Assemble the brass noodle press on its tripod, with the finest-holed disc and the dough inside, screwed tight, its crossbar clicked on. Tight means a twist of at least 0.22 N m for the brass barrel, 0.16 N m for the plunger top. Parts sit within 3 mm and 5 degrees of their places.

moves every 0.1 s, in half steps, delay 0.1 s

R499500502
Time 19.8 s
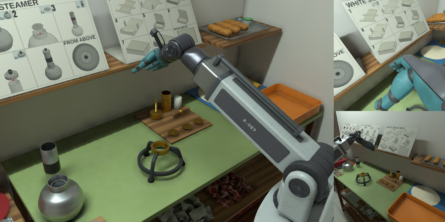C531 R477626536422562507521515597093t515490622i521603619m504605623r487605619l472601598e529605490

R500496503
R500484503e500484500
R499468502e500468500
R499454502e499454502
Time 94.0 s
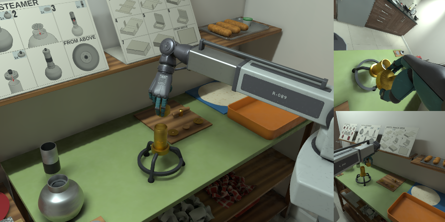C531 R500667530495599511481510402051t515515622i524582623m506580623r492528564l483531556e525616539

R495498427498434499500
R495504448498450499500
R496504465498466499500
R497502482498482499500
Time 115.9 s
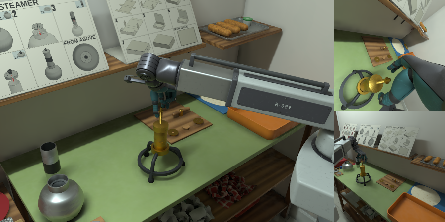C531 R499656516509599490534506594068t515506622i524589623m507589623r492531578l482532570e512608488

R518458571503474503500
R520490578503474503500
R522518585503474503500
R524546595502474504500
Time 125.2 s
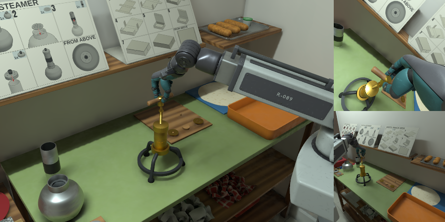C531 R497646514500600500436500577014t515532622i523562622m507561622r492528565l483531557e541602488

R503506503499496504500
R506512505499494507500
R506514505499494507500
R503516505
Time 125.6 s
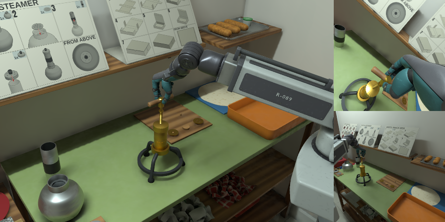C531 R498648515497600500433498575014t515532622i523562622m507561622r492528565l483531557e544604489

R502516504
R500516503
R500514503
R500512503
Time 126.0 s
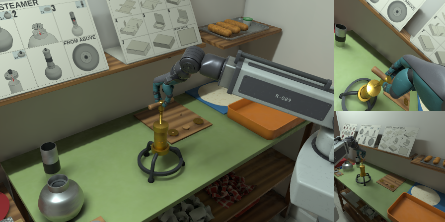C531 R498652515496600500433498574014t515532622i523562622m507561622r492528565l483531557e545607489

R499510504
Rt501518493r500501498
R500508506
hold
hold
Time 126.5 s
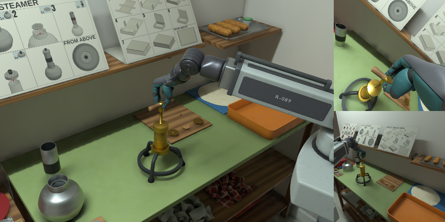C531 R498652514496600500433497574014t515532621i523561622m506560622r492529564l483531557e545608489

Rm499492497r500500498
hold
R500502503
R502498504
R500496506
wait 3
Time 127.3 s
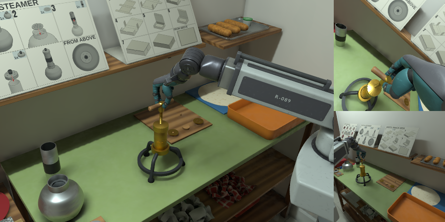C531 R498652514496600500433498574014t515532622i523561622m506560622r492528564l483531557e545607489

R500498503
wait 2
Rt501514495i499493498m500494497
Rt500505498i500498499m500498499r500500499
Rt500499500i500501500m500501500r500499500
Rr499500500
Ri500501500m500501500r500500499
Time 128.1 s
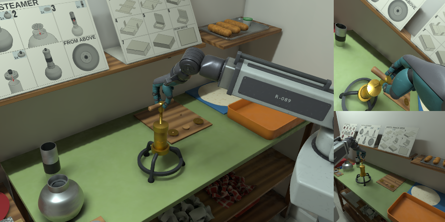C531 R498652515496600500433498574017t515530622i523563622m506562622r492528565l483531557e545607489

Rt500499500m500501500r500500499
Rt500497500i500503500m500503500
Rt500493499i500507500m500508500r500500503l500500503
Rt500492500i500510500m500511500r499501506l500500505
Rl499501510
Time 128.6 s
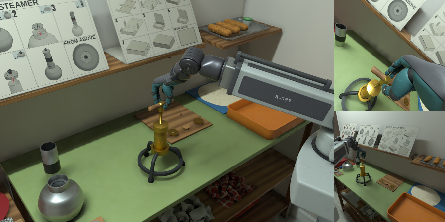C531 R498652515496600500433498574031t515524621i524570622m506569623r492528568l483531559e545607489

Rr499502508l500501506
hold
R499496504r500502504l500501502
R502472510500498500500r500501503l500501505
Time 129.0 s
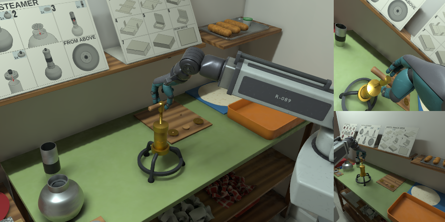C531 R498652515496600500433498574038t515521622i524574622m506574622r491530575l482532565e545607489

R504450520502496501500
R507448535506492502500l500500504
R512460553507488504500
R517474573510484506500
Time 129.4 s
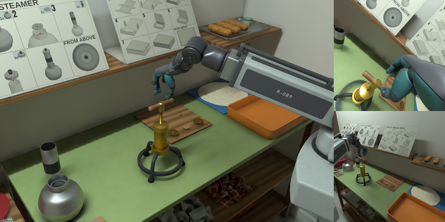C531 R500642521495600503429494570039t515521622i524574622m506574622r491531578l482532570e547600494

R521486589513480509500
R523492599515478510500
R524496600514478512500
R520498586512482510500
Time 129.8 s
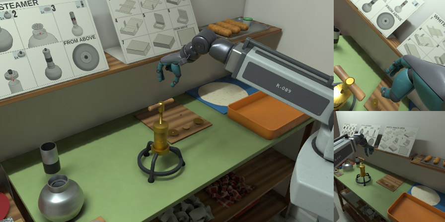C531 R504639540487599511420483557039t515521622i524574622m506574622r491531578l482532570e555601509

R518498568511486509500
R512498547508490507500
R508500531505494504500
hold
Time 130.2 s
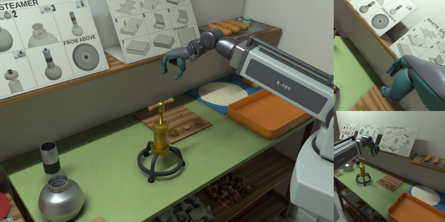C531 R507639551481597515416476549039t515521622i524574622m506574622r491531578l482532570e560603518

R500500506
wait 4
R499502502
R497502500
hold
